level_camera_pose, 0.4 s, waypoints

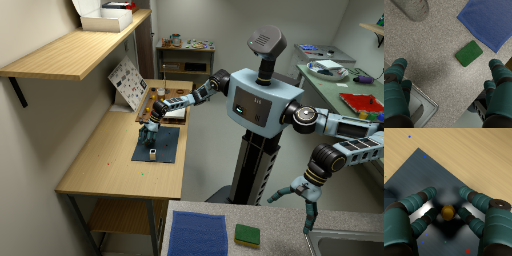R -243 842 972, -43 85 -32, -60 0 80, 30, tips 19 -24 131, 19 23 131, -19 23 131, -19 -24 131. L 346 647 409, -34 91 -26, -60 0 80, 112, tips 19 66 131, 19 -66 131, -19 -66 131, -19 66 131. Base. Camera 886, 2 60 80, 100 -4 0
R439710493457585468440500580030t500500500i500500500m500500500r500500500 L586662352466591474440500580112t500500500i500500500m500500500r500500500 B500500500

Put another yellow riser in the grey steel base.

R439707493457585468440500580039t500496500i500505500m500504500r500496500
